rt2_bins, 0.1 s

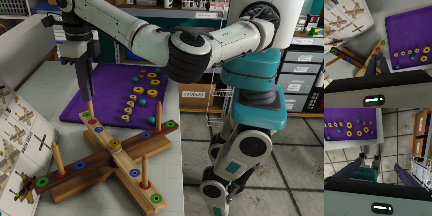R 277 -128 347, 0 0 -100, 0 -100 0, 128. L 475 451 173, 0 0 -100, 12 -99 0, 13. Base. Camera 102 991 568, 22 -79 -57, -95 -29 3

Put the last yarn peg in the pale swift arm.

0 128 128 128 128 128 128 0 128 128 126 128 128 128 231 128 128 128
